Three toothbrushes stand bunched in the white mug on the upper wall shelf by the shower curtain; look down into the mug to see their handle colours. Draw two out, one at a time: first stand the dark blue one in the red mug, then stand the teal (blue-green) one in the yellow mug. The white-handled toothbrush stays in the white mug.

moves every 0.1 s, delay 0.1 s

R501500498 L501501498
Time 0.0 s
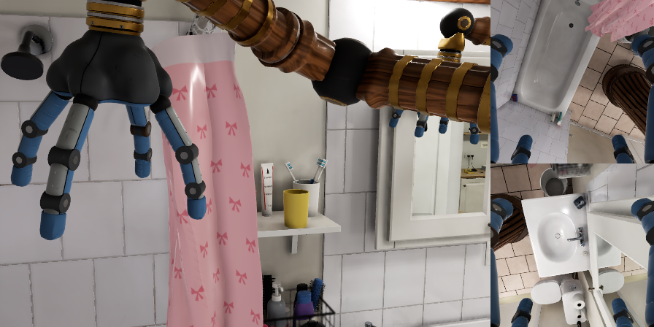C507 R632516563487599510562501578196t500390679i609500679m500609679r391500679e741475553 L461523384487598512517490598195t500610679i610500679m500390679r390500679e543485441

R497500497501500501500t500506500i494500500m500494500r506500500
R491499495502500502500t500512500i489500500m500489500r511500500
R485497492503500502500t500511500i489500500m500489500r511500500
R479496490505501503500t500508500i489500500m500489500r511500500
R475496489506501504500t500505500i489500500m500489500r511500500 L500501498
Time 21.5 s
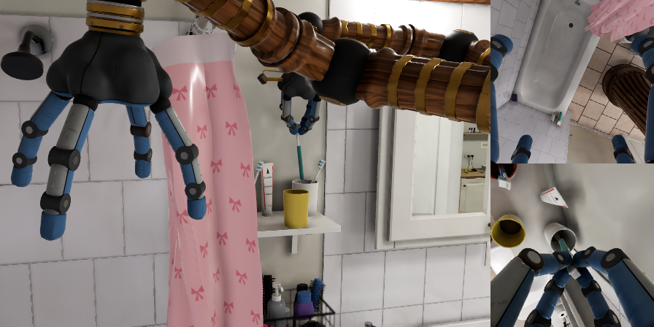C507 R541513576495592539572476565012t500485679i515500678m500517680r485500679e645463559 L461523384488598512517490598195t500610679i610500679m500390679r390500679e543485441

R512490457496497513500
R510498458495497514500
R509502464495497514500
R507504475495497513500
R504505484495497511500
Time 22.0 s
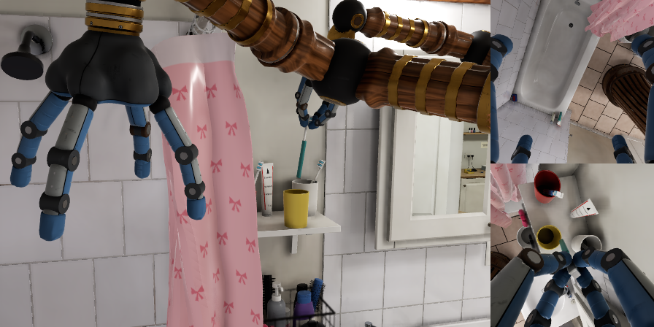C507 R545510555469589532571499570012t500485679i515500678m500517680r485500679e664463564 L461523383488598512517490598195t500610679i610500679m500390679r390500679e543485441

R503505490496498508500
R502504493498499506500
R501502495
hold
hold
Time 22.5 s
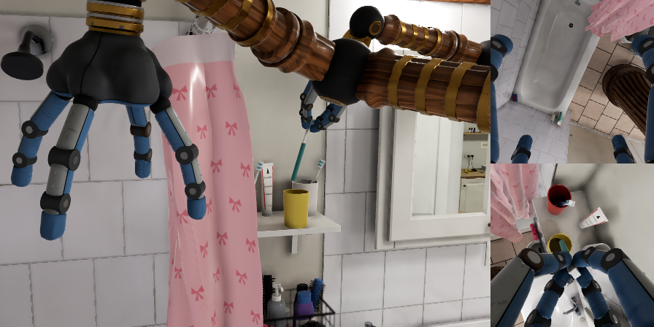C507 R546511552458586528569510572012t500485679i515500678m500517680r485500679e672468568 L461523384487598512517490598195t500610679i610500679m500390679r390500679e543485441

hold
R504505499500500501500
R508511498501500502500
R512519497502500503500e512516506
R513525497503500504500e514520507
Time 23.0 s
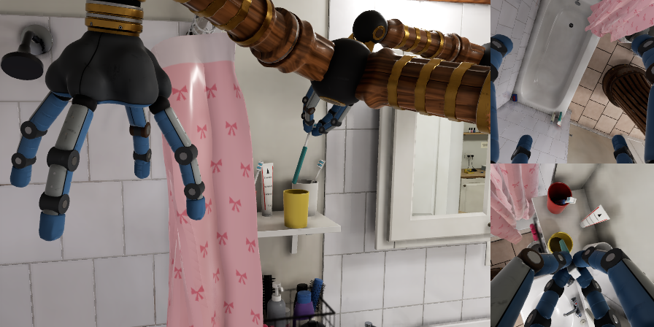C507 R548514551456585529569511572012t500485679i515500678m500517680r485500679e674470568 L461523383487598512517490598195t500610679i610500679m500390679r390500679e543485441

R508531498502500503500e509519506
R501534499e502517505
R497535500
R496534500
R497528500
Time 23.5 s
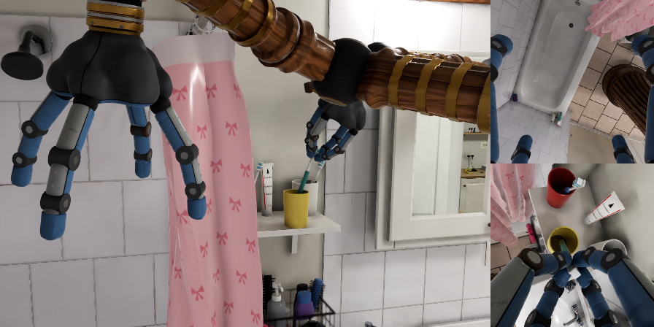C507 R549532552453583530568512572012t500485679i515500678m500517680r485500679e677480571 L461523383487598512517490598195t500610679i610500679m500390679r390500679e543485441

R499522500501500501500t500502499i499500500m499496498r501500499
R500516499t500501500i499500500m500499500
R501510498t500499500i501500500m500501500r499500500
R501505498t500499500i501500500m500501500r499500500
R500502499t500498499i502500499m500502499r498500500
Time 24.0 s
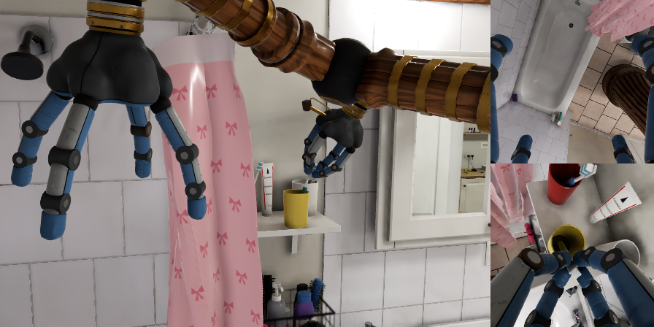C507 R548542552453583531568512572014t500484679i516500679m500518680r484500679e676486573 L461523383487598512517490598195t500610679i610500679m500390679r390500679e543485441

Rt500497500i503500500m500503500r497500500
Rt500494500i506500500m500506500r494500500
Rt500489500i512500501m500510500r489500500
Rt500487500i514500501m500512500r487500500
Ri510500501m500508500
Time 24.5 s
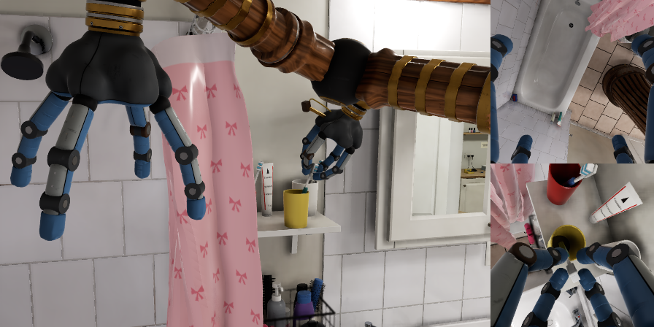C507 R548542552453583531568512572031t500475679i524500678m500525679r476500679e676486573 L461523383487598512517490598195t500610679i610500679m500390679r390500679e543485441

Ri505500500
Rt500499500
R503496498t500497500i504500500m500504500r496500500
R505491497
R508483495
